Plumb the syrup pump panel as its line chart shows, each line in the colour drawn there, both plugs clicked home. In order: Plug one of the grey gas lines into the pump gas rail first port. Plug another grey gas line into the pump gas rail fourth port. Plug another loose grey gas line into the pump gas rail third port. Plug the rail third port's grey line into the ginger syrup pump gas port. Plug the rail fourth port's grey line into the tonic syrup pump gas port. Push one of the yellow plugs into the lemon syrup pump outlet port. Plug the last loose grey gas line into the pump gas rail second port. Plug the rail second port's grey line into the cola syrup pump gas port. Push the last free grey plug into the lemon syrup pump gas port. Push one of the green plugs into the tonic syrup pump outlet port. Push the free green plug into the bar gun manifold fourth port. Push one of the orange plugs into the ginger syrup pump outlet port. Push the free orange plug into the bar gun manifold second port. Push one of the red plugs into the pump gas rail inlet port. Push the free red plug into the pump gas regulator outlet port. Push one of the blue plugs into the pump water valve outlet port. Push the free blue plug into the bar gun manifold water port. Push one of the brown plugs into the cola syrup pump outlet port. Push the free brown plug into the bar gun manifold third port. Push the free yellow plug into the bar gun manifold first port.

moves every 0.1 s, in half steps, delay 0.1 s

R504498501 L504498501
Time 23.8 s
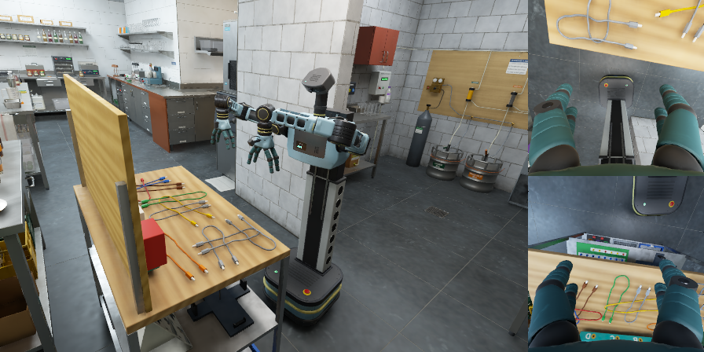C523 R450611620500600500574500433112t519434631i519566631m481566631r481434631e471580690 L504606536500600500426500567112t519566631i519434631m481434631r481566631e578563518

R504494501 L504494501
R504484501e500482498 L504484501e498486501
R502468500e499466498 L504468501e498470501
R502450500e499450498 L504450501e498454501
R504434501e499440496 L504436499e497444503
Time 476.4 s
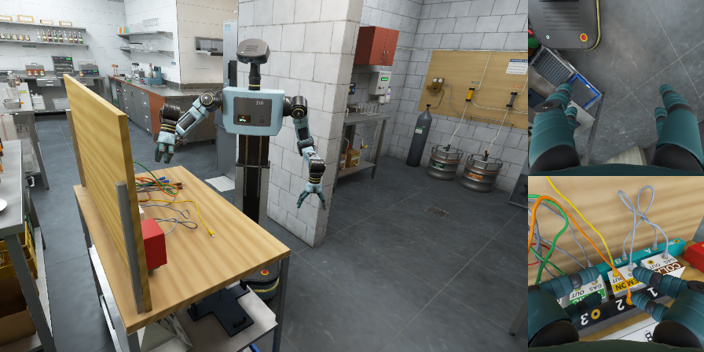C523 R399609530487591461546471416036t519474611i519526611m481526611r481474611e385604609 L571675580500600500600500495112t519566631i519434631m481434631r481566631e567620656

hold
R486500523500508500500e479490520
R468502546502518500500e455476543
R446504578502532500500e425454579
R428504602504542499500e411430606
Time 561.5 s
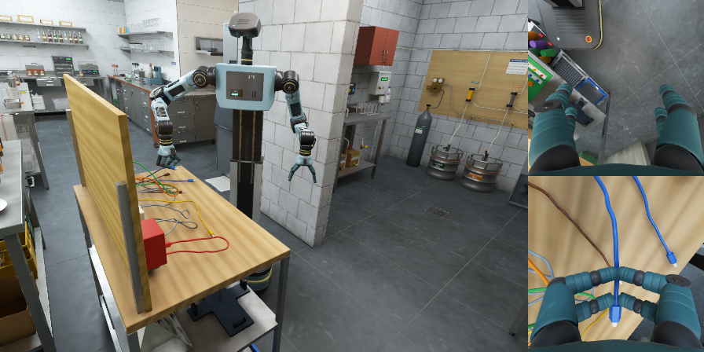C523 R383641594501600500550500587000t519496611i519507611m481509609r481491608e357562662 L558645597500600500600500494112t519566631i519434631m481434631r481566631e555591674

Rt500505496i500493495m500496498r500504498e579594540
Rm500497498r500503498e591592532
Re599588524
Re605582515
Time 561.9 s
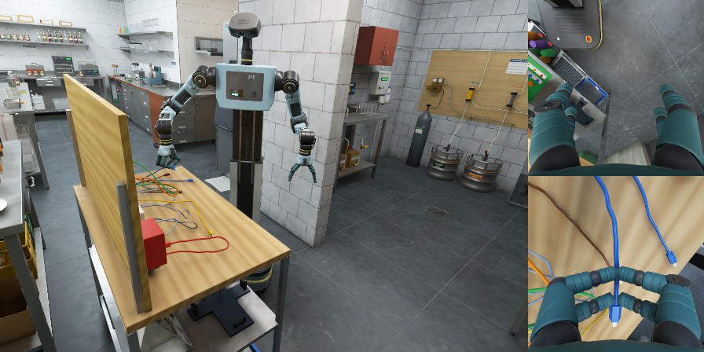C523 R383641594501600499550500586000t519496611i519507611m481509609r481490608e369577669 L558645597500600500600500494112t519566631i519434631m481434631r481566631e555591674

R501500502501500502500i500492495m500496497r500504498e583560506
Ri500492494m500495497r500505497e551534500
Rt500506495i500491493m500495496
Ri500490493m500494496r500506496
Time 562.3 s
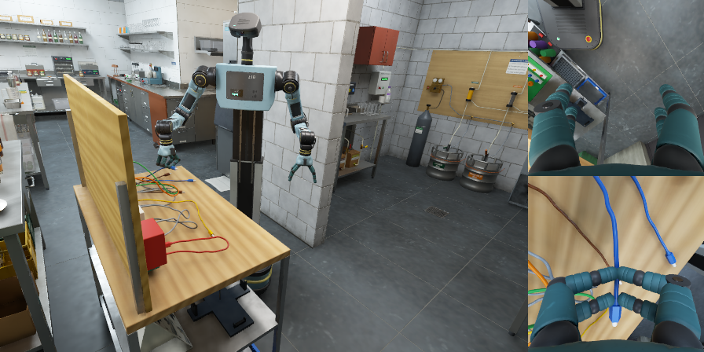C523 R383641594501600500550500586000t519496611i519507611m481509609r481491608e383587671 L558645597500600500600500494112t519566631i519434631m481434631r481566631e555591674

Rt500507494i500490492m500494495
Ri500489492m500493495r500507495
R501498502t500505496i500492494m500496497r500504497
R493490504500502500500i500493495m500497498r500502498
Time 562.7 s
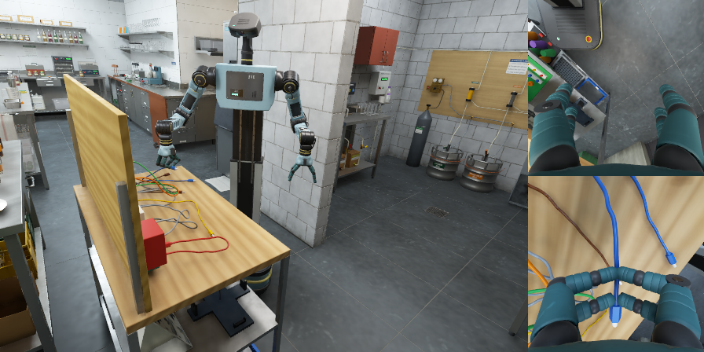C523 R383641594500600500550500586000t519496611i519507611m481509608r481491608e383588671 L558645597500600500600500494112t519566631i519434631m481434631r481566631e555591674

R479476509500506500500
R454450513500516500500r500503498e462472511
R427422521500524500500r500504498e436450518
R405400526500532500500i500492494m500495497r500505497e425436521
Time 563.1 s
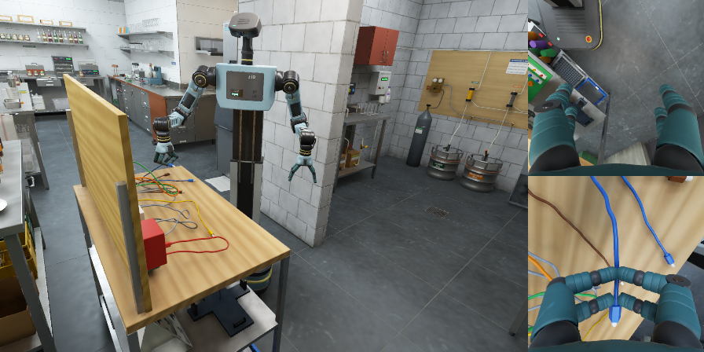C523 R379636595500600500555500584000t519496611i519507611m481509608r481490608e382586672 L558646597500600500600500494112t519566631i519434631m481434631r481566631e555591674

R396392530500534500500t500506495i500491493e420422524
R395390534500544500500m500494496r500506496e430420524
R396392539502556500500t500507495i500490493e437416530
R402402546502570500500t500507494i500489492m500493495r500507495e451420533
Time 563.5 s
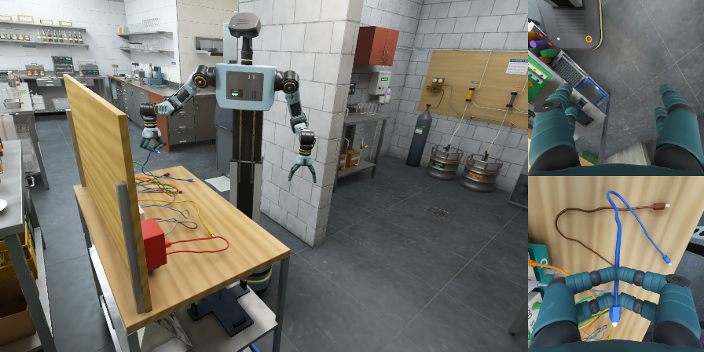C523 R362619600500600499571500570000t519496610i519507610m481509608r481491608e369575676 L558645597500600500600500494112t519566631i519434631m481434631r481566631e555591674

R412414551502582500500e469434536
R419426555502588500500t500508494i500488491m500492494r500508495e481450535
R423432555502592500500t500508493i500488490r500508494e493466529
R430442553502592500500e494470525
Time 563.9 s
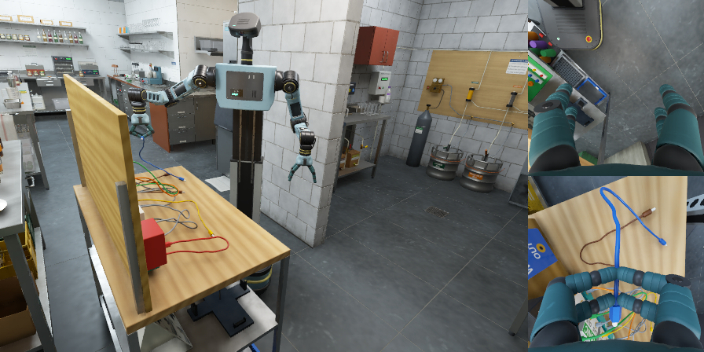C523 R347605609500600499595500531000t519496610i519507610m481509608r481491608e363564682 L558645597500600500600500494112t519566631i519434631m481434631r481566631e555591674

R437452547502594500500t500506495i500490493m500494496r500505497e498482518
R450468537502594500500t500504497i500493496m500498499r500502499e502494509
R462484528502594500500e505502505
R474496523502592500500m500497498e502494509
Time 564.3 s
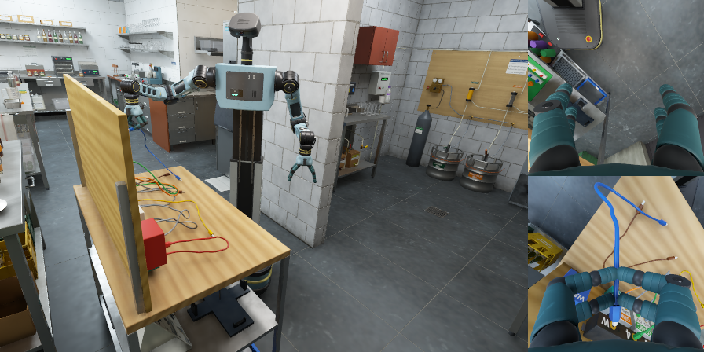C523 R336598616500600499598499478000t519496610i519507611m481509609r481491608e363561685 L558645598500600500600500494112t519566631i519434631m481434631r481566631e555591674

R481504518502592500500t500505496i500493495m500496497r500503498e502496509
R486506515502584500500i500492494r500504497
R489506512500572500500t500506495m500495496
R492504508500552502500i500491493m500494496r500505496
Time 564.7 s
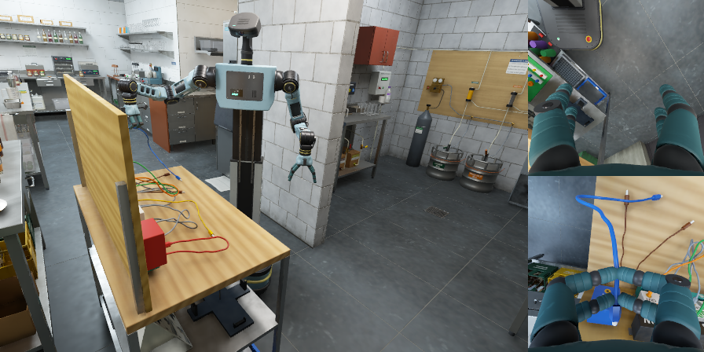C523 R333598619500600500575500433000t519496610i519507611m481509609r481491608e364560686 L558645598500600500600500494112t519566631i519434631m481434631r481566631e555591674

Rt500507495i500490493r500506496
Rt500507494i500490492m500493495
Rt500505496i500492495m500496497r500504498
R502498500500500500500i500494496m500497498r500502499
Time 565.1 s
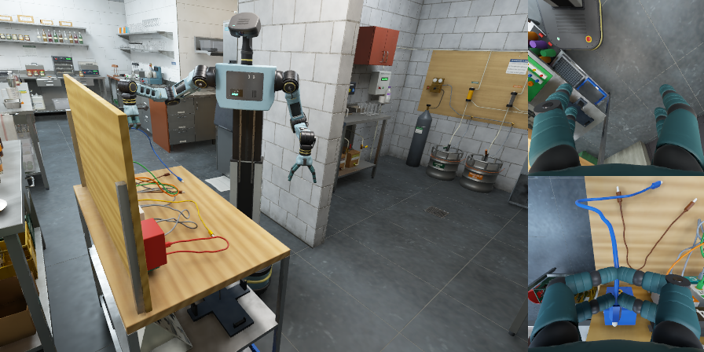C523 R332599619500600500562500421000t519496610i519507610m481509608r481491608e364562686 L558645598500600500600500494112t519566631i519434631m481434631r481566631e555591674

hold
hold
Rr500503498
hold
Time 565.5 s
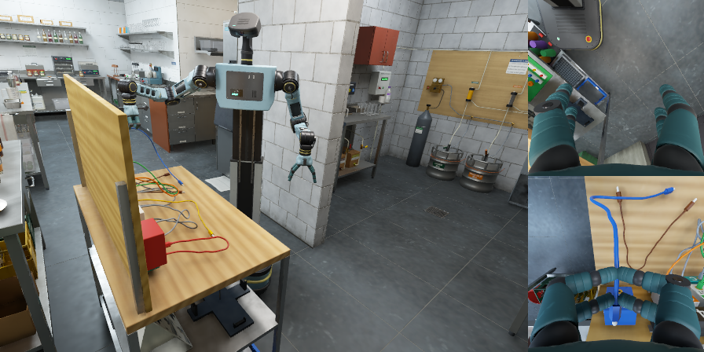C523 R332599619500600500562500421000t519496610i519507611m481509609r481491608e364562686 L558645598500600500600500494112t519566631i519434631m481434631r481566631e555591674

Ri500493495m500496497r500504497
Ri500492494m500495497
Rt500506495m500495496r500505496
Rt500505496m500496497r500504498
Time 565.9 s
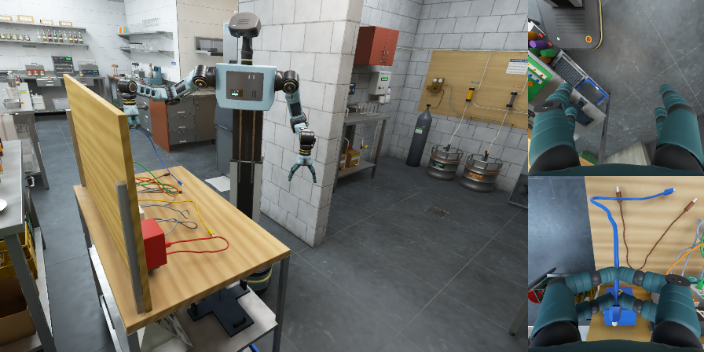C523 R332599619500600500562500421000t519496610i519507610m481509609r481491608e364562686 L558645598500600500600500494112t519566631i519434631m481434631r481566631e555591674

Ri500493496m500497498r500503499
R502504500
R500520498r500503498
R497544495
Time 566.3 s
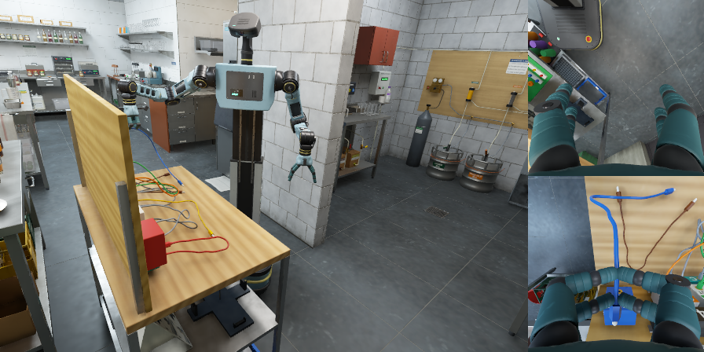C523 R332599619500600500562500421000t519496610i519507611m481509609r481491609e364562686 L558645598500600500600500494112t519566631i519434631m481434631r481566631e555591674

R492580492
R486610488i500493495m500496497
R485628486i500492494r500504497
R483634486500500500500
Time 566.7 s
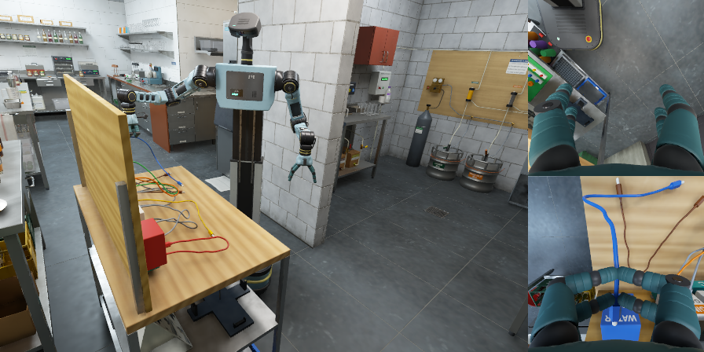C523 R330613618500600500562500421000t519496610i519507611m481509609r481491608e365563685 L558645598500600500600500494112t519566631i519434631m481434631r481566631e555591674

R479634483i500494495r500503498
R472626479m500497498
R462600470
R455568464
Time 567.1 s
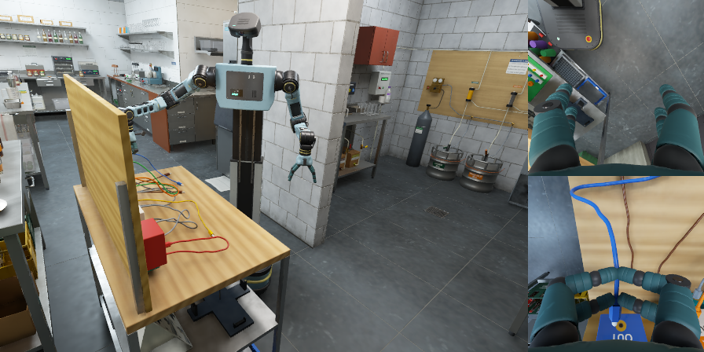C523 R326635614501600501562500421000t519496610i519507610m481509609r481491608e364567680 L558645598500600500600500494112t519566631i519434631m481434631r481566631e555591674

R455536464t500504497
R460514470
R470504478
R481498485
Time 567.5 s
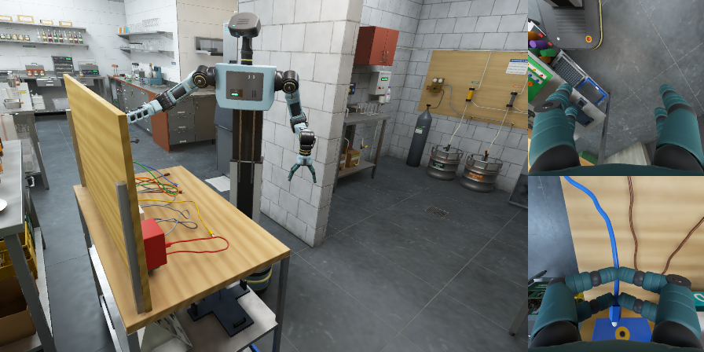C523 R319642609501600501562500422000t519496610i519507610m481509609r481491608e362568669 L558645597500600500600500494112t519566631i519434631m481434631r481566631e555591674

R491498494
hold
R500498500
hold
hold
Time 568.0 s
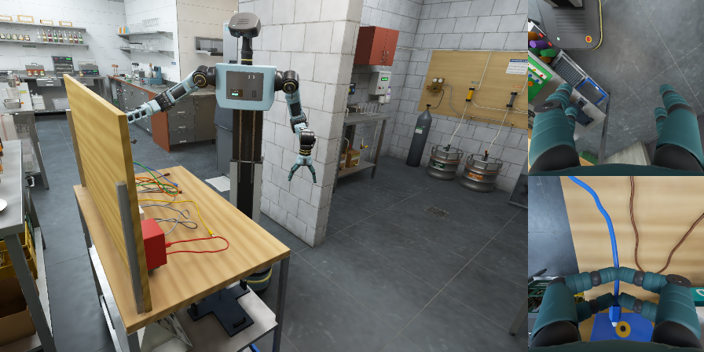C523 R316642607500600500562500421000t519496610i519507610m481509609r481491608e361568666 L558645597500600500600500494112t519566631i519434631m481434631r481566631e555591674

hold
hold
R504498501
hold
hold
R504498501
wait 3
R502498500
R503498497500498498500
R502498490
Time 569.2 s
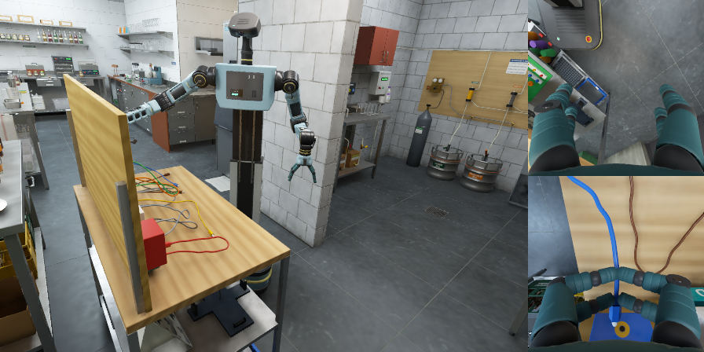C523 R317642607500600500562500421000t519496610i519507610m481509609r481491608e361568666 L558645597500600500600500494112t519566631i519434631m481434631r481566631e555591674

R501498488503496497500
R501498486503494497500
R499496485503494497500
R497496487
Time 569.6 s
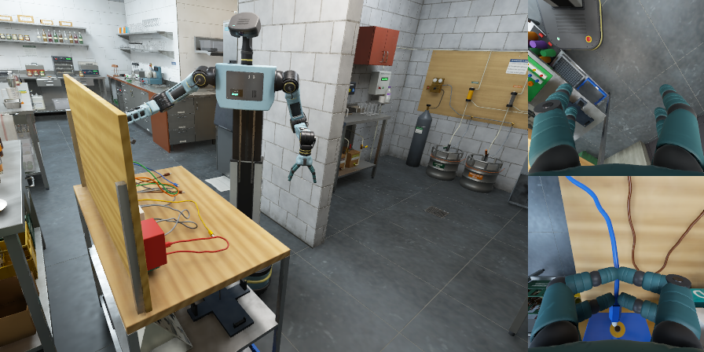C523 R317642605502600502564500423000t519496610i519507610m481509609r481491608e361568663 L558645597500600500600500494112t519566631i519434631m481434631r481566631e555591674

R494496490
R493500494
R491502494
R491502494
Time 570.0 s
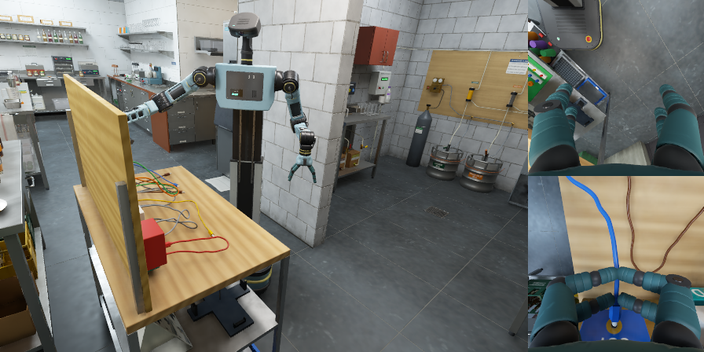C523 R316642603503600502565500424000t519496610i519507610m481509609r481491608e360567660 L558645597500600500600500494112t519566631i519434631m481434631r481566631e555591674

R491500494
R491498494
R489496493
R488496491
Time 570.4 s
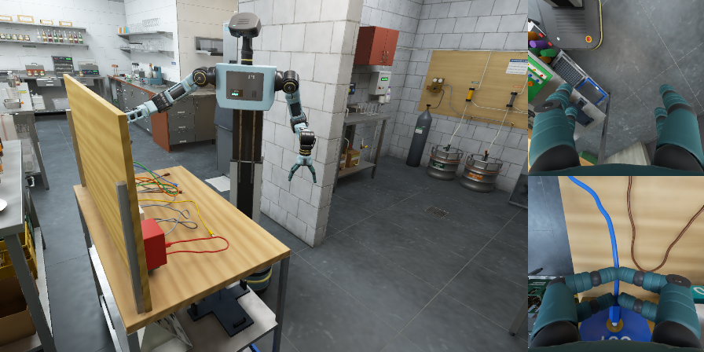C523 R314642602503600502565500424000t519496610i519507610m481510609r481491608e360567657 L558645597500600500600500494112t519566631i519434631m481434631r481566631e555591674

R486496488
R486498488
R484498488
R483498486
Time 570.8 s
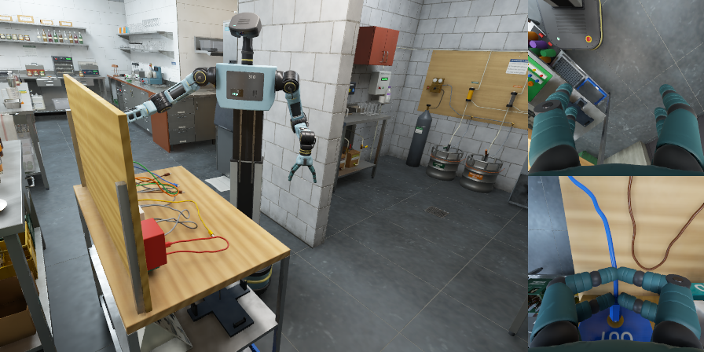C523 R313642601503600502565500424000t519496610i519507610m481510609r481491608e360567655 L558645598500600500600500494112t519566631i519434631m481434631r481566631e555591674

R481500483
R480500481
R479502483
R478500480
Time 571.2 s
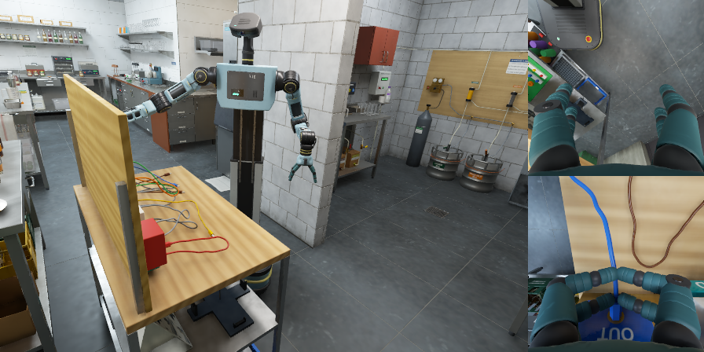C523 R311642600503600502565500424000t519496610i519507610m481510608r481491608e360567651 L559646598500600500600500494112t519566631i519434631m481434631r481566631e555591674

R474502479t500505497i500493496
R471502476i500492495m500495497r500504497
R491508494500500498500t500505496
Rt500506496i500491494m500494496r500505497
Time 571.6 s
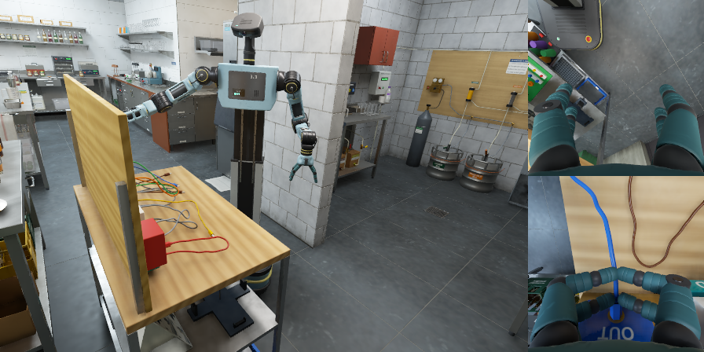C523 R311642600503600502565500424000t519496610i519507610m481510609r481491608e360567648 L559646599500600500600500494112t519566631i519434631m481434631r481566631e555591674

Rt500506495i500490493r500506496
Rt500504497i500494496m500497498r500502499
hold
hold
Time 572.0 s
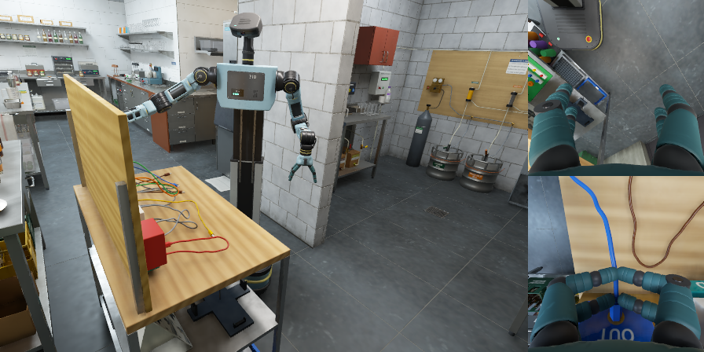C523 R311642600503600502565500424000t519496610i519507610m481510608r481491608e360567651 L558646598500600500600500494112t519566631i519434631m481434631r481566631e555591674

R497506495
R502504500
R504504501
hold
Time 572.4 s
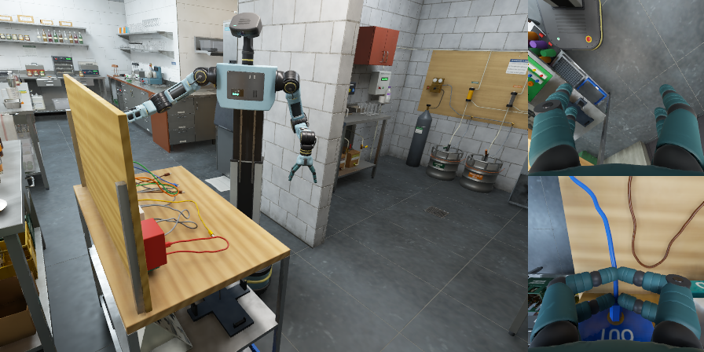C523 R312642600503600502565500424000t519496610i519507610m481510608r481491608e360567652 L558646598500600500600500494112t519566631i519434631m481434631r481566631e555591674

hold
R502502500
hold
hold
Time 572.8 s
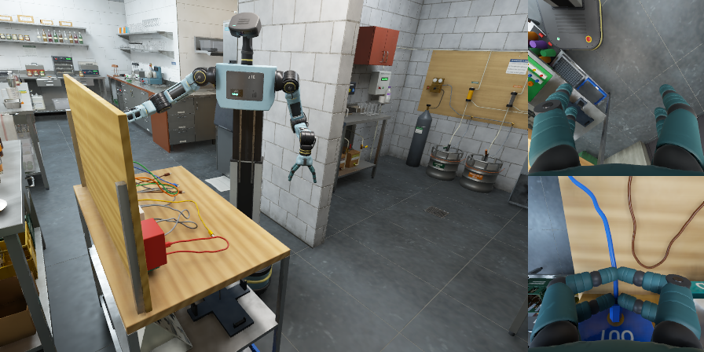C523 R312642600503600502565500424000t519496610i519507610m481509608r481491607e360567653 L558645598500600500600500494112t519566631i519434631m481434631r481566631e555591674

R510502494t500502498i500496497m500499500r500501500
R517502490500498500500t500492500i500505499m500506501r500494501
R517502488t500482501i500515501m500514503r500486503
Rt500479501i500518501m500516503r500485503
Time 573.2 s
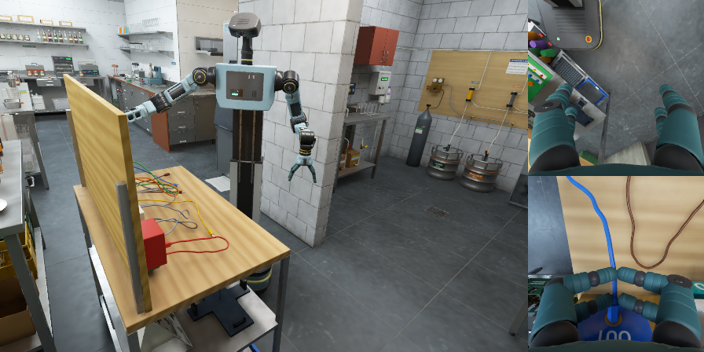C523 R313642600503600502565500424001t519492610i519509610m481512608r481487608e360567653 L558645598500600500600500494112t519566631i519434631m481434631r481566631e555591674

R509500496r500486503
R504496499i500508500r500489502
R503494503r500496501
R502490507r500500499
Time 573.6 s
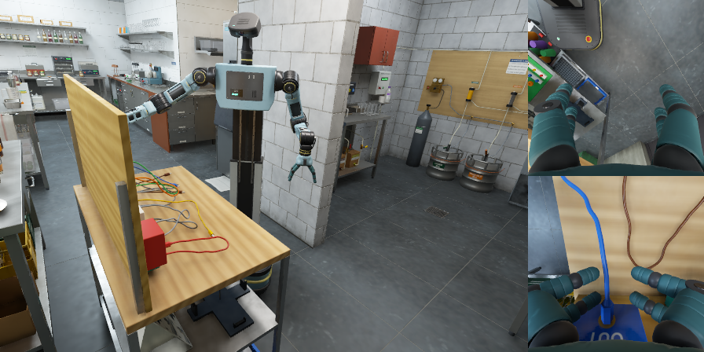C523 R314643598503600502565500424035t519474611i519525611m481525611r481473611e360568653 L558645597500600500600500494112t519566631i519434631m481434631r481566631e555591674

R499478514r500501500
R499466522500502500500
R525460541500502502500
R554460556497502503500
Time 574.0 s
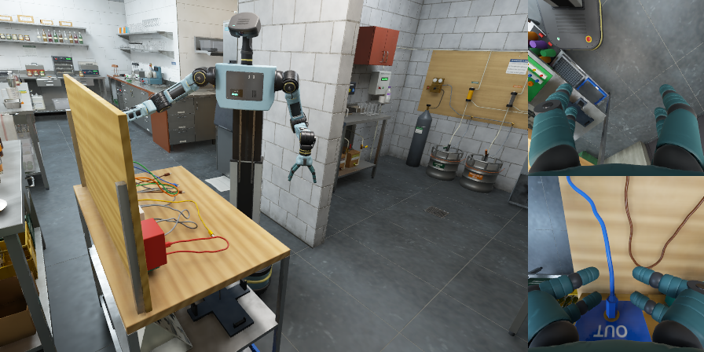C523 R314639601503600502565500424037t519474611i519526611m481526611r481474611e360567656 L558645597500600500600500494112t519566631i519434631m481434631r481566631e555591674

R571466562497500503500
R570472558497500503500
R557480547
R542488533
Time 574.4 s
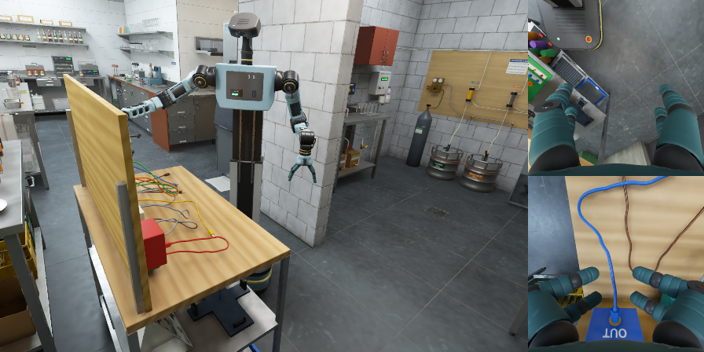C523 R324634610500600500565500424037t519474611i519526611m481526611r481474611e361565673 L558645598500600500600500494112t519566631i519434631m481434631r481566631e555591674

R524492518500500500500
hold
hold
hold
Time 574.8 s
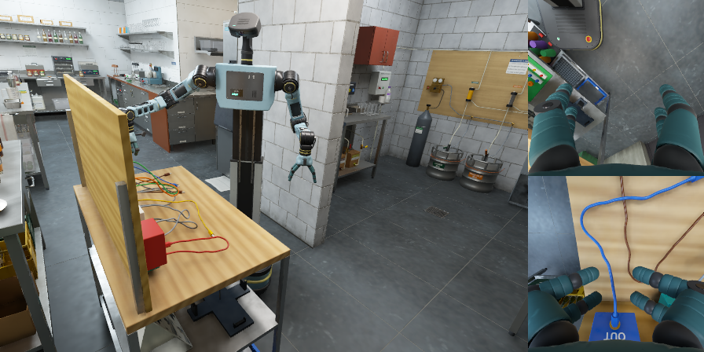C523 R328633613500600500565500424037t519474611i519526611m481526611r481474611e364566679 L558645597500600500600500494112t519566631i519434631m481434631r481566631e555591674

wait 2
Re505508497
Re520532493
Re536556486
Re549570475
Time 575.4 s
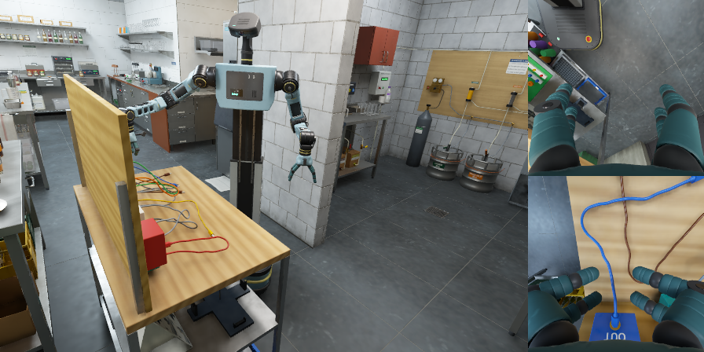C523 R328633613500600500565500424037t519474611i519526611m481526611r481474611e365567679 L558645597500600500600500494112t519566631i519434631m481434631r481566631e555591674

Re556574466
R504500501e547558468
Re530536478
hold
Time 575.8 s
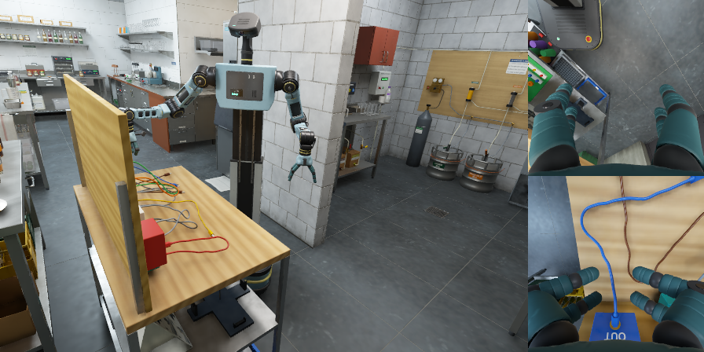C523 R328633613501600500565499424037t519474611i519526611m481526611r481474611e373579675 L558645598500600500600500494112t519566631i519434631m481434631r481566631e555591674

hold
hold
R501474502
R504446501500498500500
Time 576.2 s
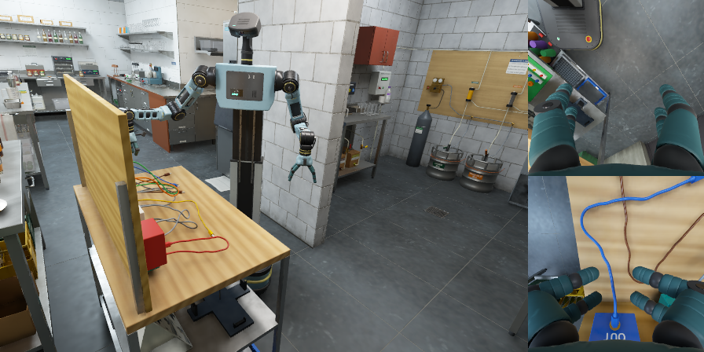C523 R328633613500600500565500424037t519474611i519526611m481526611r481474611e374580673 L558645597500600500600500494112t519566631i519434631m481434631r481566631e555591674

R515412499500484500500
R532402497500466500500e471462526
R552430496500442500500e465446543
R571472495502424499500e474450547
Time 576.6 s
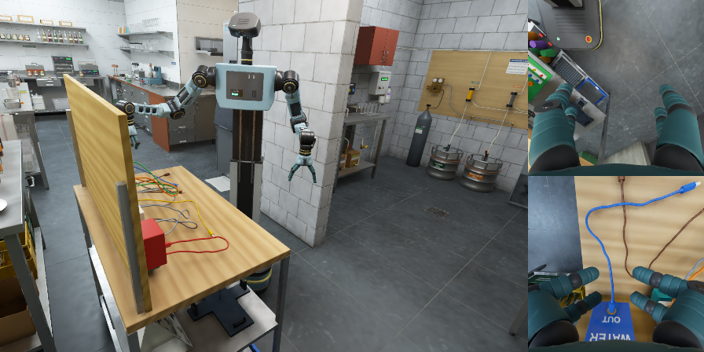C523 R329621613500600500570500429037t519474611i519526611m481526611r481474611e372578675 L558645597500600500600500494112t519566631i519434631m481434631r481566631e555591674

R581508495500412498500e488466540
R586524492500408498500
R588532492500406498500
R588532492500404498500
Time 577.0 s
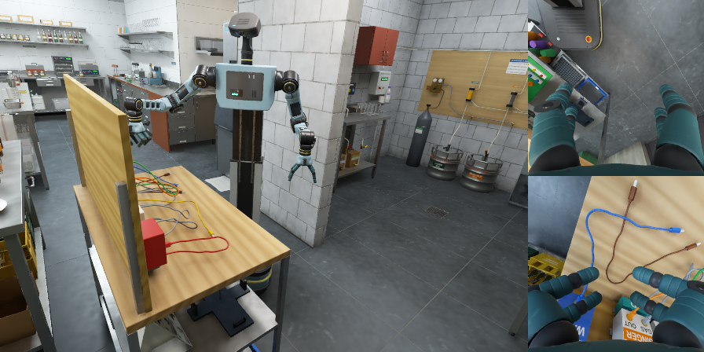C523 R341619612499600500594501467037t519474611i519526611m481526611r481474611e369571682 L558645598500600500600500494112t519566631i519434631m481434631r481566631e555591674

R588532494500404498500
R586532494499406498500
R586532494499406498500
R586532494499406498500
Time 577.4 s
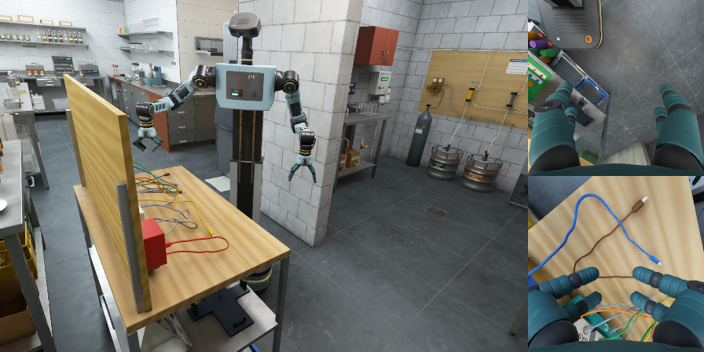C523 R355625610499600501598501521037t519474611i519526611m481526611r481474611e368568685 L558645597500600500600500494112t519566631i519434631m481434631r481566631e555591674

R586534492500406498500
R586540492500408498500
R582564493500416498500e482494473
R576590494499428498500e490510467
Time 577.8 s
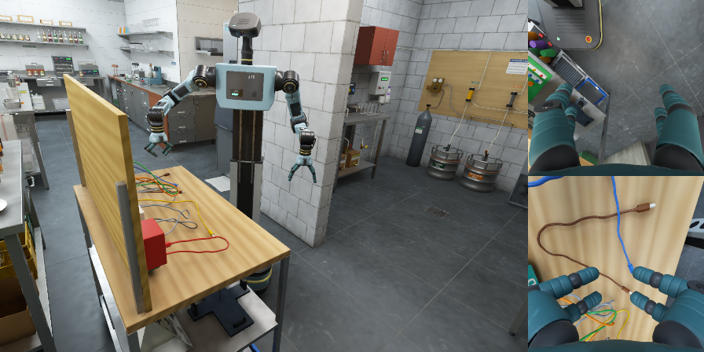C523 R370631609499600501573500568037t519474611i519526611m481526611r481474611e365564684 L558645598500600500600500494112t519566631i519434631m481434631r481566631e555591674

R558602498499452498500e503526470
R540598497
R525580500
R515562499
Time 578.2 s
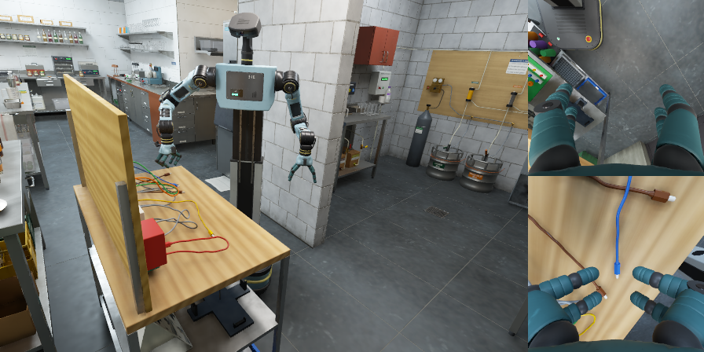C523 R380646608500600501548499588037t519474611i519526611m481526611r481474611e364567679 L558645597500600500600500494112t519566631i519434631m481434631r481566631e555591674

R508538500
hold
hold
hold
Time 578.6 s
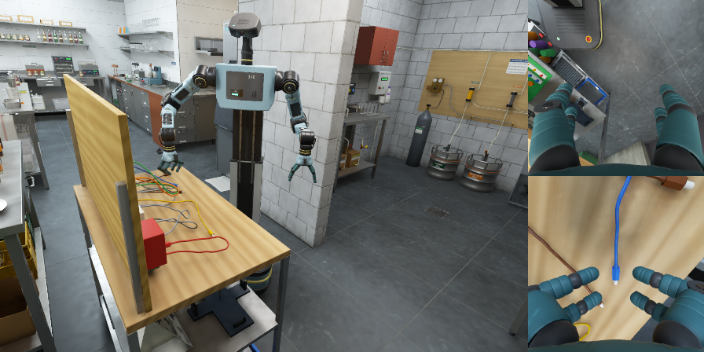C523 R382654608500600500547500588037t519474611i519526611m481526611r481474611e366571677 L558645597500600500600500494112t519566631i519434631m481434631r481566631e555591674

R501500502500500500500
hold
R500508502t500503498i500492498m500497498r500508498
R495524505
R488544505500502502500t500504499i500498499r500506498
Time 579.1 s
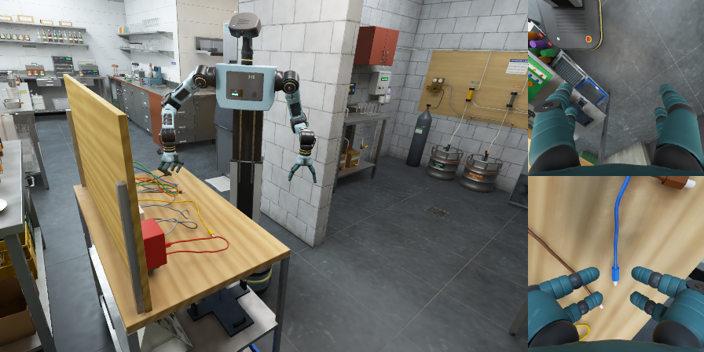C523 R382655608500600500547500588032t519475610i519523610m481525610r481477611e366571677 L558645597500600500600500494112t519566631i519434631m481434631r481566631e555591674

R486562509501504504500t500505500i500497499m500496499
R486568509t500503500i500499499m500497500
R490564508t500503498i500493497m500494498r500506497e525528492
R495552505t500502500i500499500m500497500r500501500e522526493
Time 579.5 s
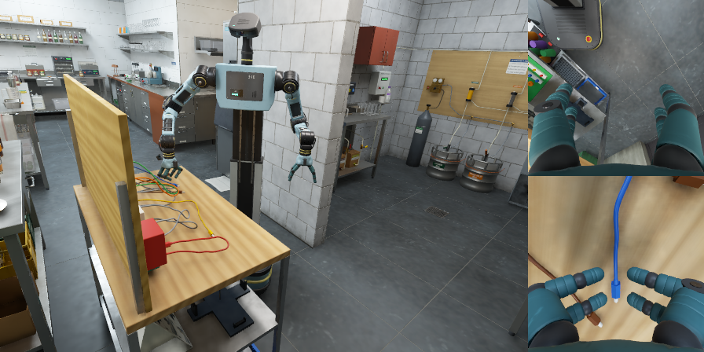C523 R379665609499600501548500588024t519480609i519520609m481521609r481481609e369574676 L558645597500600500600500494112t519566631i519434631m481434631r481566631e555591674

R500540502t500503499i500496498m500496498r500505498
R501530502t500501501i500502501m500500501r500498501
R500520500
R500512502i500502501
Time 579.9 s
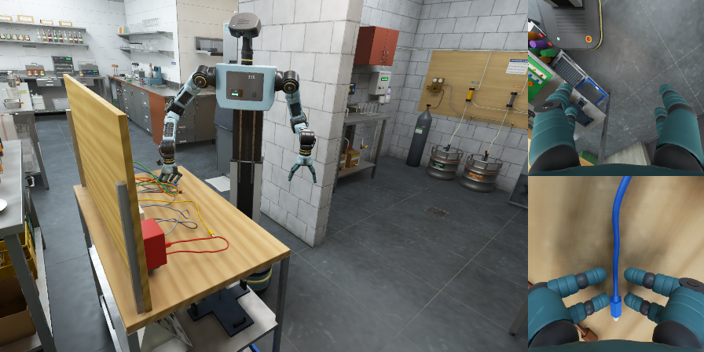C523 R379672610499600501548500587019t519482609i519517608m481518608r481484608e372578675 L558645597500600500600500494112t519566631i519434631m481434631r481566631e555591674

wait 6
R500502502
Rr500499500
hold
Rr500499501
hold
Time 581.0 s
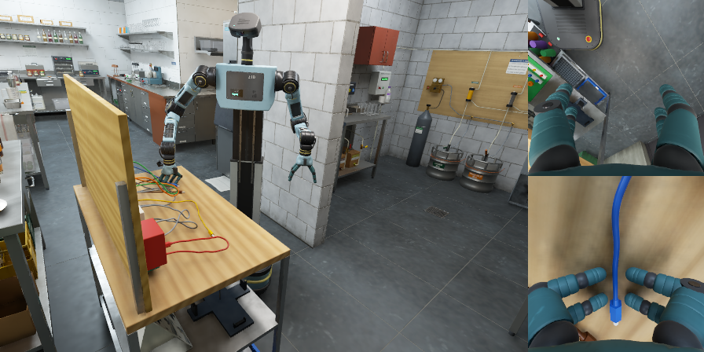C523 R379673610498600501548500587021t519482609i519518609m481518609r481482609e372579674 L558645598500600500600500494112t519566631i519434631m481434631r481566631e555591674

Rm500501501
Rt500505500i500495501m500496501r500504501
R498500500
R498498500t500505500i500495500m500495500r500505500
Rt500505500i500495500m500495500r500505500
R500500500t500505500i500495500m500495500r500505500
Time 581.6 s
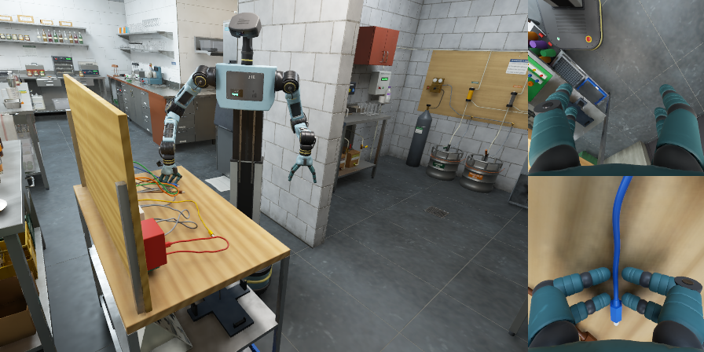C523 R379673610498600501548500587012t519486609i519514609m481515609r481485609e372578674 L558645598500600500600500494112t519566631i519434631m481434631r481566631e555591674

Rt500505500i500495500m500495500r500505500
Rt500505500i500495500m500495500r500505500
Rt500505499i500494499m500501500r500499500
Rt500504497i500494496m500495497r500505497
